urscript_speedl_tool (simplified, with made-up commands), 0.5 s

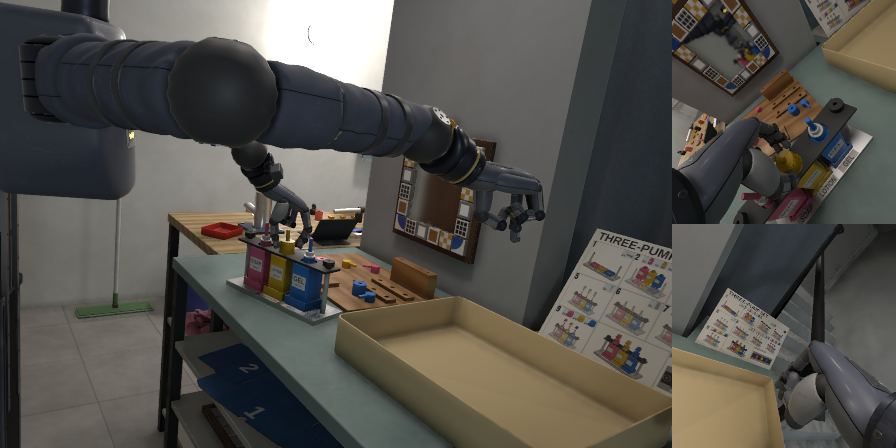R 285 160 774, 41 90 12, 87 -43 23, 0, tips 21 44 80, 18 47 124, 6 44 75, -10 40 66, -22 39 60. L -67 319 1166, 0 100 -1, -86 0 -51, 37, tips 16 -20 124, 24 -73 125, 6 -73 125, -10 -40 60, -21 -40 54. Base. Camera 456, 3 22 97, 99 -12 0

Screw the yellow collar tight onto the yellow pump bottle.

right: speedl(in_tool([0.000, 0.000, 0.000, 0.00, 0.00, 0.00]), a=5)
right: rq_move(255)
right: set_thumb([0.000, 0.000, 0.000])
right: set_index([0.000, 0.000, 0.000])
right: set_middle([0.000, 0.000, 0.000])
right: set_ring([0.000, 0.000, 0.000])
right: set_little([0.000, 0.000, 0.000])
left: speedl(in_tool([0.002, 0.000, 0.000, -0.01, 0.00, -1.91]), a=5)
left: rq_move(154)
left: set_thumb([0.000, 0.000, 0.000])
left: set_index([0.000, -0.003, 0.002])
left: set_middle([0.000, 0.000, 0.000])
left: set_ring([0.000, 0.001, 0.004])
left: set_little([-0.001, 0.000, 0.010])
set_base([0.000, 0.000, 0.000])
